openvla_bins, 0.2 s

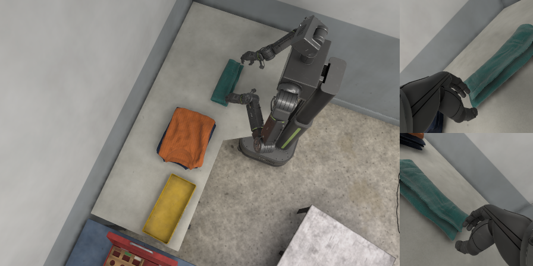R 307 -460 2153, -7 25 97, -94 -33 2, 30, tips 13 18 105, 18 61 105, 3 61 105, -10 61 102, -24 63 92. L 207 -208 2082, -6 24 97, 90 44 -5, 31, tips 13 -18 104, 18 -61 105, 4 -61 105, -11 -61 102, -23 -63 92. Base. Camera 2825, -3 -28 -96

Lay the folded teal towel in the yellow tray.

125 129 128 128 128 128 115 128 126 128 128 130 128 128 130 128 128 131 128 128 130 128 125 126 129 128 128 128 116 128 130 127 128 126 128 128 126 128 128 125 128 129 125 127 128 128 128
